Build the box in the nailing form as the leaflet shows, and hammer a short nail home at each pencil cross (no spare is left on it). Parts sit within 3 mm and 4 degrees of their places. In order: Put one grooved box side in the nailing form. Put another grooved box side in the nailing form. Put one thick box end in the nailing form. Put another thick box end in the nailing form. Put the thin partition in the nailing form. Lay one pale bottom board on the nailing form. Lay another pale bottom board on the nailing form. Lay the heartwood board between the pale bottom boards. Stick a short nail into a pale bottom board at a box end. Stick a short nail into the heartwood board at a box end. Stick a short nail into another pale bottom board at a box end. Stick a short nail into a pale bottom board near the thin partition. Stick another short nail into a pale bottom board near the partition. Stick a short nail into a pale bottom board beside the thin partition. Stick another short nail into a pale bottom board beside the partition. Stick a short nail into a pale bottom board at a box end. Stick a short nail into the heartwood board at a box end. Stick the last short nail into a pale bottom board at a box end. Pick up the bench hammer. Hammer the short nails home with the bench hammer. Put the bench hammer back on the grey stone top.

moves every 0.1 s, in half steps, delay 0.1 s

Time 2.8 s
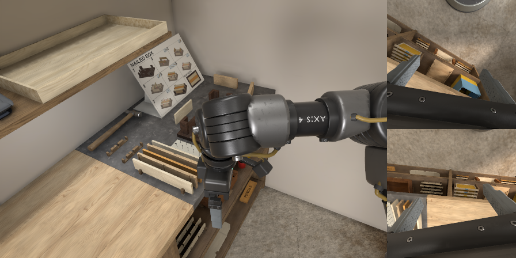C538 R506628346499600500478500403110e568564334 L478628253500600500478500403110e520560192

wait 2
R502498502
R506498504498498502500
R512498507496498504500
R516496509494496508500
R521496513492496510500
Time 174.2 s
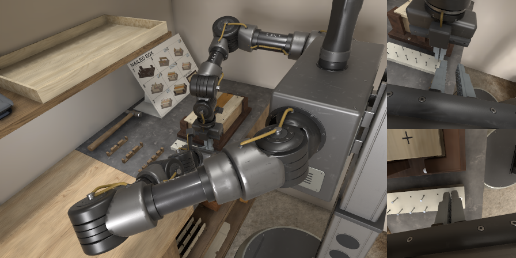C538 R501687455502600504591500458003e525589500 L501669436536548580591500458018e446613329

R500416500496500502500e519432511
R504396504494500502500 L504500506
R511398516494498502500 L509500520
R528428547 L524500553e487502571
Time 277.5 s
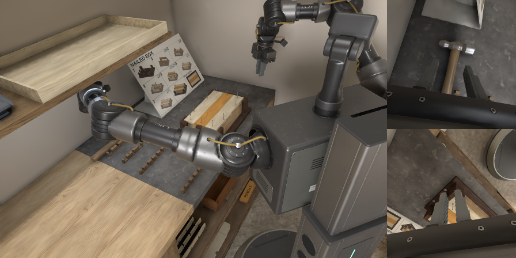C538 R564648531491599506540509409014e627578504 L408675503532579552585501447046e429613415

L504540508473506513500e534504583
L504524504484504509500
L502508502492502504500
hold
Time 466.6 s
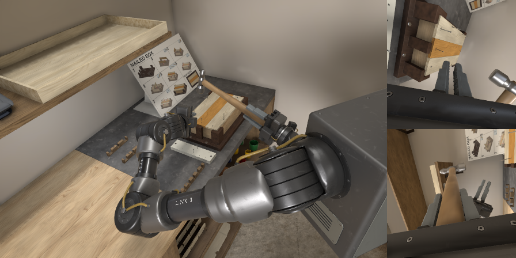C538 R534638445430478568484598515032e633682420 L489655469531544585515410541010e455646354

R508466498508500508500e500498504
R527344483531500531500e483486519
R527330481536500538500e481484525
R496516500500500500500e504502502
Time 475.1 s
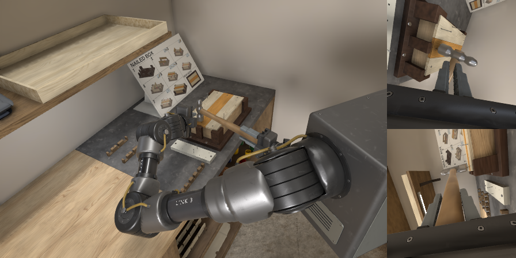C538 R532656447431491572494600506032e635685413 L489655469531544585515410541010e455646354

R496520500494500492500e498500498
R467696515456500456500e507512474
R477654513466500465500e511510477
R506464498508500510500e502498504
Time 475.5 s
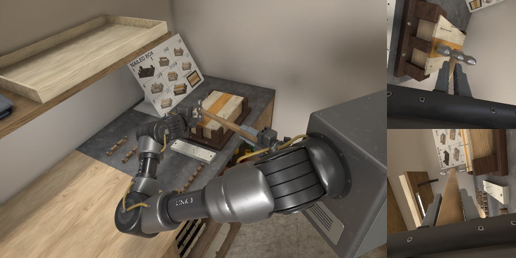C538 R531663447431500572500600499036e634685413 L489655469530544585515410541010e455646354

R529348487529500529500e491490522
R529340485529500531500e485488525
R496518500494500494500e498500498
R465700516456500456500e509512474
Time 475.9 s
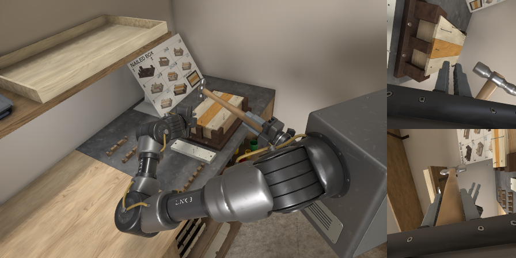C538 R535641445432478570484598515032e633684416 L489655469531544585515410541010e455646354

R477656513469500467500e511512479
R508460498511500512500e502498506
R529348487527500527500e489488523
R527338487529500531500
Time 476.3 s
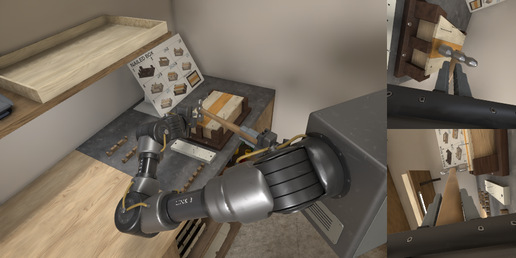C538 R532656447431491572494600507032e635685414 L489655469531544585515410541010e455646354

R494518498494500494500
R465698516456500456500e507512474
R477658513466500465500
R508464498508500510500
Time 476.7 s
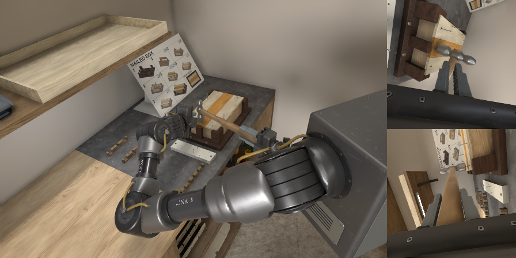C538 R531660446431497572498600502032e633685413 L489655469530544585515410541010e455646353

R529350487527500527500e491490522
R527340485529500531500
R494518500494500494500
R467698515456500456500e509512474
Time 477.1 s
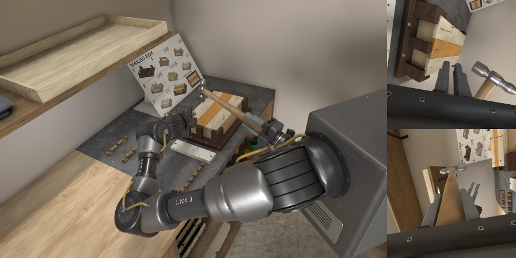C538 R534642445432478570484598515032e633683416 L489655469531544585515410541010e455646354

R477658513466500465500
R508466498510500510500
R529350487527500527500e491490522
R533314483536500536500e481484531
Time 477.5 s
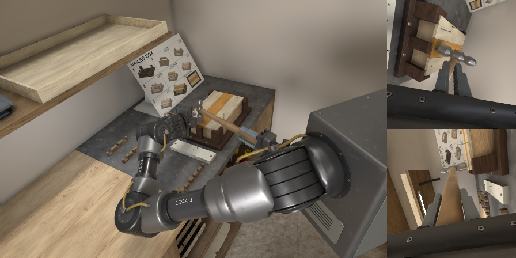C538 R532657446431491572494600507032e634685413 L489655469530544585515410541010e455646353

R523370483527500529500e485486527
R512440491515500515500e495492514
Re500498504
hold
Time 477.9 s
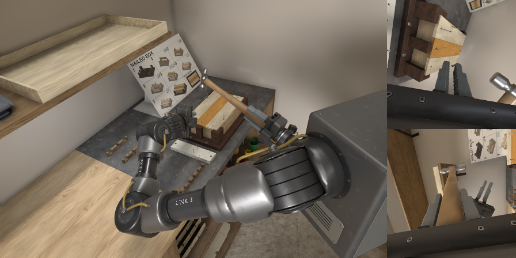C538 R536636444433472569480596519032e631682417 L489655469531544585515410541010e455646354

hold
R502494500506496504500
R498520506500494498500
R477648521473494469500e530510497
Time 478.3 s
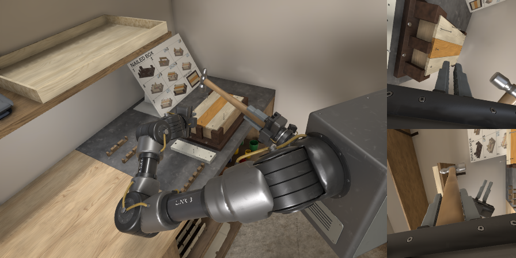C538 R535636444432472568480596519032e632682418 L489655469531544585515410541010e455646354

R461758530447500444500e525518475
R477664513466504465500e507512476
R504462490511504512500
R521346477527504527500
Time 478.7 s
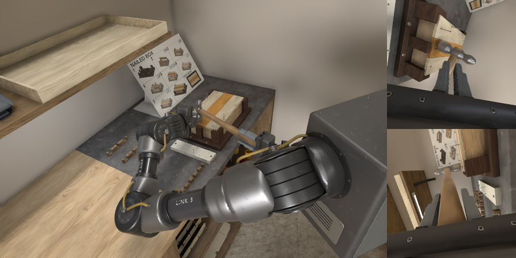C538 R531664447429495570497600503033e636684416 L489655469530544585515410541010e455646354

R519336477531506531500e464490506
R492514498494504494500e483500487
R469696517454502456500e505512472
R481658517464500466500e513512477
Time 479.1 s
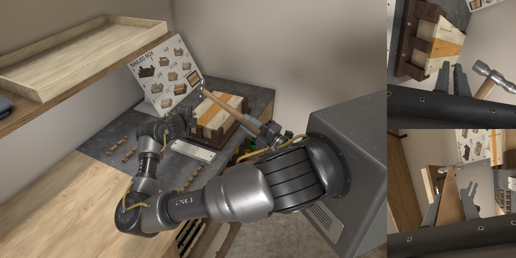C538 R531652445431488572492599509032e631683416 L489655469530544585515410541010e455646354

R510462498508500510500e502498506
R527348483527500527500e491492514
R525338481531500531500e486498499
R496518500494500494500e503512472
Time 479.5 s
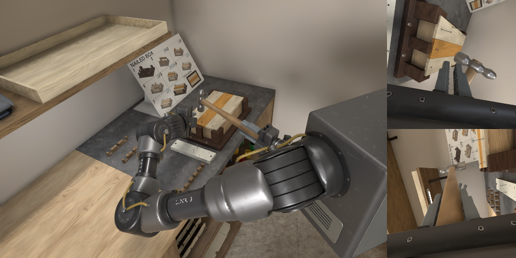C538 R532648445432483571488598513032e633684414 L489655469531544585515410541010e455646354

R471698519454500456500e514518459
R481658517464500466500e513512475
R508466498508500510500e502498504
R527350487531500527500e491490522
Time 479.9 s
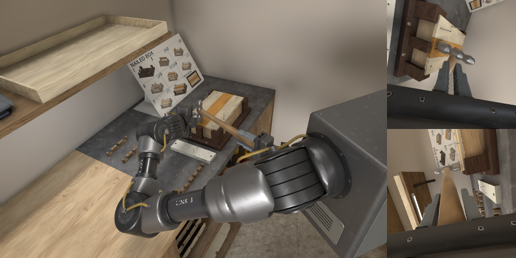C538 R530663446431496572497600503033e634686410 L489655469530544585515410541010e455646353

R527340483531500531500e483486523
R496520500494500494500e498500496
R469700519454500458500e509512476
R479658517467500467500e511510479
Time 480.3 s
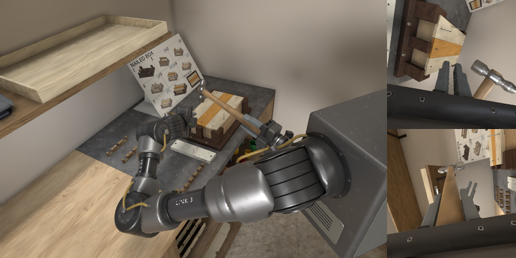C538 R531652445431488572492599509032e632684412 L489655469530544585515410541010e455646354

R508468498508502510500e502500506
R527350485531500527500e491490520
R525340485531500531500e483488525
R496520502494500494500e500500498
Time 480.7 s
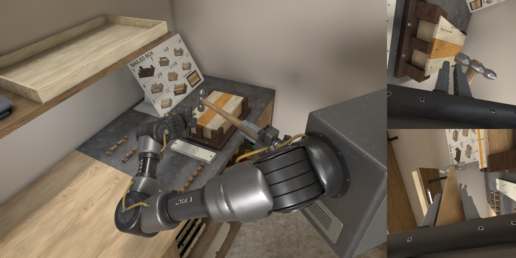C538 R532648445432482571488598513032e633685411 L489655469531544585515410541010e455646354

R469700519454500456500e509510476
R479662517464500466500e513510479
R508468498508500510500e502500506
R529350485529500527500e491492520
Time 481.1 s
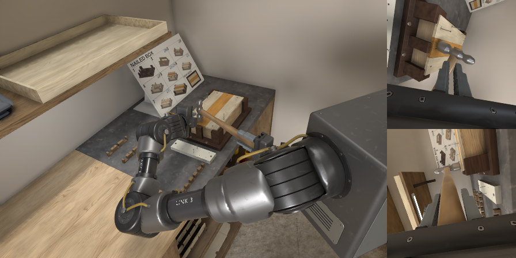C538 R530664446431496572497600503033e634686410 L489655469530544585515410541010e455646353

R527340483531500531500e483488523
R496520500494500494500e498500496
R469700519454500456500e509510476
R479658517464500466500
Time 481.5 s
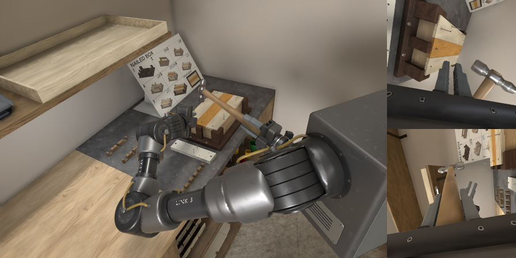C538 R533645444432480571486598514032e632684413 L489655469531544585515410541010e455646354

R508462498511500512500
R527350487529500525500e489490523
R529314481536500534500e479484531
R521368483527500527500
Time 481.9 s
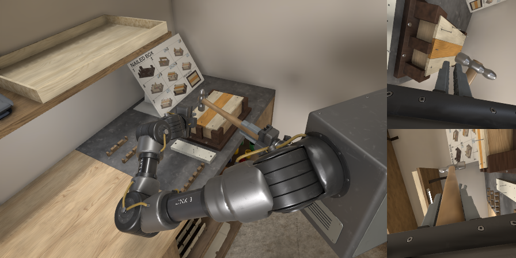C538 R533648445432482571488598513032e633685412 L489655469531544585515410541010e455646354

R512438491
R504490498504500504500
R500496500
hold
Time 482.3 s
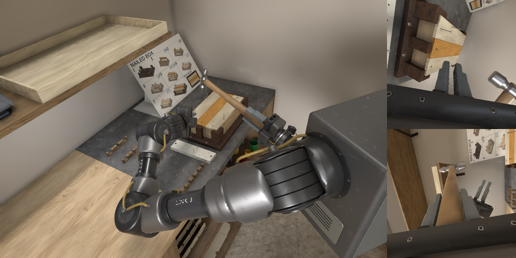C538 R535637443434473570481596520032e631684414 L489655469531544585515410541010e455646354

R500494498
R498496496506496504500
R484576507487496487500
R461722526454496454500e525514479
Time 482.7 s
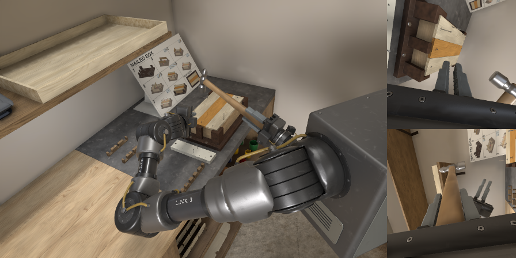C538 R534637443432472568481596520032e631683414 L489655469531544585515410541010e455646354

R469732525450500452500e519514475
R496562506490502490500e508504496
R521402487521502517500e494496510
R529320481533500533500e481488523
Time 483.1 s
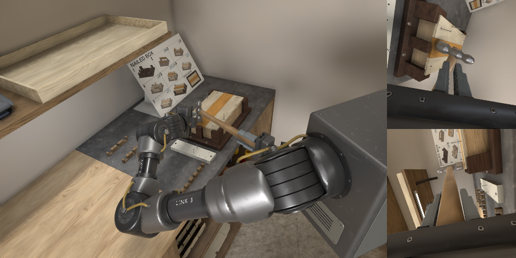C538 R530662446429493571495600505032e635685412 L489655469530544585515410541010e455646354

R514410489515500515500e489492513
R481630515469500469500e505506486
R473702523456500456500e515512475
R496558508490500490500e508504494
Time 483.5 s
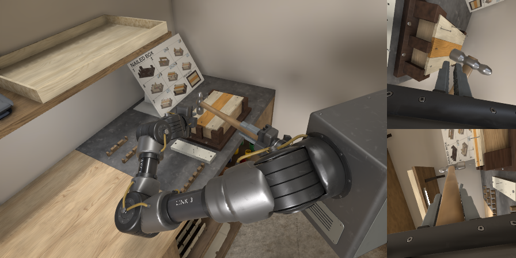C538 R530662446429499571500600501033e633685413 L489655469530544585515410541010e455646354

R520400489521500519500e497494512
R529318479535500532500e481486523
R514410489515500515500e486492511
R481630513469500471500e505508484
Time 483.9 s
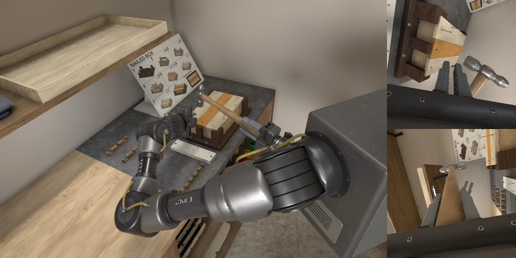C538 R533644444431478569485598516032e634684414 L489655469531544585515410541010e455646354

R473704523454500458500e513514475
R494562508487502489500e506504494
R520400489521500517500e495494514
R529320481535500532500e483486525
